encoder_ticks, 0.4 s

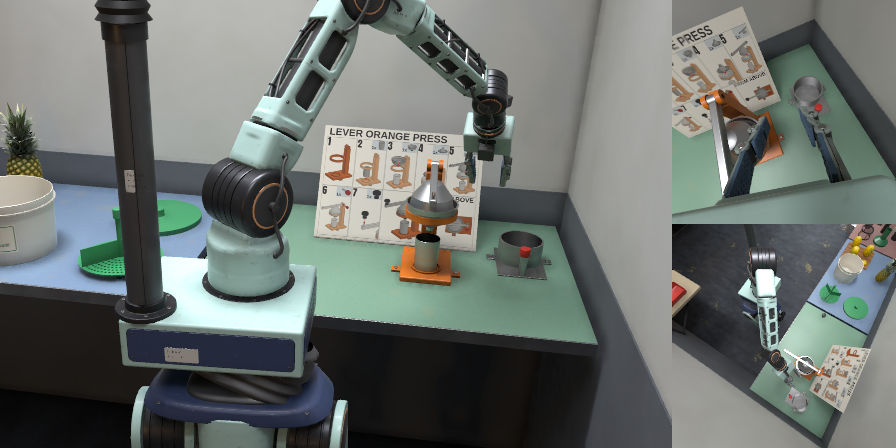R joints 39 31 -16 96 60 35 -83, 519 -445 264, 60 -16 -78, -23 -97 2, 54. Torso joints 397. Base. Camera -994 -190 771, 92 5 -39, 7 -100 4
2495,2405,1864,3142,2730,2447,1098,54,397,0,0,2048

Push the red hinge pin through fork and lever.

2653,2532,2003,3127,3111,2378,698,54,397,0,0,2048
